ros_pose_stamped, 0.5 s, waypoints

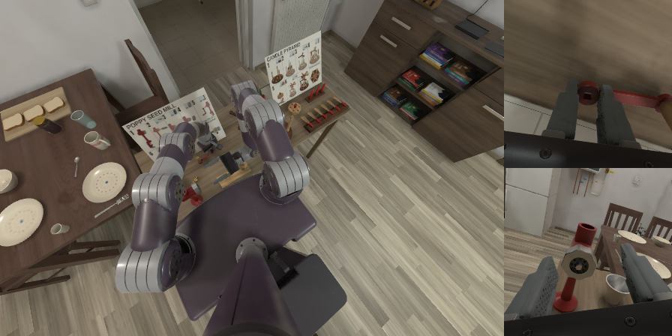R 295 -17 199, -1 100 0, 89 1 46, 70. L 492 -87 36, 1 1 -100, -23 97 0, 24. Base. Camera -9 -33 911, 30 -20 -93, -56 -83 0
right_pose: {position: {x: 0.2951, y: -0.0170, z: 0.1994}, orientation: {x: -0.366, y: -0.607, z: -0.601, w: 0.369}}
right_gripper: {position: 0.0703}
left_pose: {position: {x: 0.4924, y: -0.0870, z: 0.0363}, orientation: {x: -0.113, y: 0.994, z: 0.002, w: 0.006}}
left_gripper: {position: 0.0241}
base: {forward: 0.0000, left: 0.0000, turn_left: 0.000}

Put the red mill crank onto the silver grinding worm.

right_pose: {position: {x: 0.2944, y: -0.0169, z: 0.1997}, orientation: {x: -0.367, y: -0.607, z: -0.601, w: 0.368}}
left_pose: {position: {x: 0.4798, y: 0.0119, z: 0.1417}, orientation: {x: 0.007, y: 0.987, z: -0.064, w: 0.150}}
left_gripper: {position: 0.0003}
base: {forward: 0.0001, left: 0.0000, turn_left: 0.000}
